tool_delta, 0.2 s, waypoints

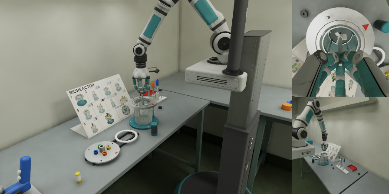R -40 452 1201, 0 100 0, -68 0 -73, 6, tips 0 -11 147, 11 -4 147, 7 9 147, -7 9 147, -11 -4 147. Base. Camera 673, -1 38 92, 100 4 0

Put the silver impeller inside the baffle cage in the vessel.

R500497504500499500494t500513492i489504494m489484488r509486490l513505491 B500500500
